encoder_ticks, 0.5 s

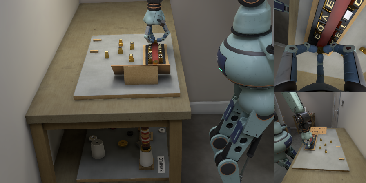R joints 17 26 126 4 23 -12, 373 -113 53, 1 0 -100, 99 -14 1, 18, tips 0 -17 132, 15 9 133, -14 8 133. Torso joints 316. Base. Camera 390 1538 722, 4 -87 -49, -100 -2 -4
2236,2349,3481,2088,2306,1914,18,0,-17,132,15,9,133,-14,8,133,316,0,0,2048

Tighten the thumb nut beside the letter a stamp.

2234,2351,3480,2086,2307,2700,3,0,-14,131,11,6,130,-10,6,130,316,0,0,2048
